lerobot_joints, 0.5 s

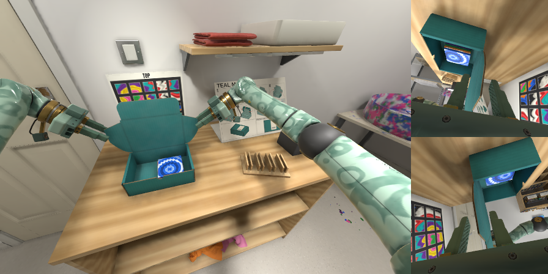R joints 95 28 -63 53 149 -94 -39, 683 -117 172, 4 83 -55, -100 4 0, 35. L joints 92 26 -36 46 134 -124 -25, 683 213 172, 4 -71 -70, 100 6 0, 35. Torso joints 197. Base. Head -15 36. Camera 216 -22 445, 78 -21 -59, -26 -97 0
{"right_j1.pos": 95.1, "right_j2.pos": 27.8, "right_j3.pos": -62.8, "right_j4.pos": 52.7, "right_j5.pos": 148.7, "right_j6.pos": -93.5, "right_j7.pos": -39.0, "right_grip.pos": 31, "left_j1.pos": 91.8, "left_j2.pos": 26.0, "left_j3.pos": -36.5, "left_j4.pos": 45.9, "left_j5.pos": 134.4, "left_j6.pos": -124.3, "left_j7.pos": -25.2, "left_grip.pos": 32, "t1.pos": 197.3, "forward.pos": 0.0, "left.pos": 0.0, "turn_left.pos": 0.0, "pan.pos": -14.9, "tilt.pos": 36.0}

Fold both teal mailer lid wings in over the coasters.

{"right_j1.pos": 94.1, "right_j2.pos": 25.1, "right_j3.pos": -59.4, "right_j4.pos": 50.6, "right_j5.pos": 146.7, "right_j6.pos": -96.0, "right_j7.pos": -38.1, "right_grip.pos": 31, "left_j1.pos": 92.6, "left_j2.pos": 24.4, "left_j3.pos": -36.8, "left_j4.pos": 43.9, "left_j5.pos": 134.3, "left_j6.pos": -124.7, "left_j7.pos": -26.0, "left_grip.pos": 32, "t1.pos": 196.7, "forward.pos": 0.2, "left.pos": 0.1, "turn_left.pos": 0.0, "pan.pos": -14.9, "tilt.pos": 36.0}
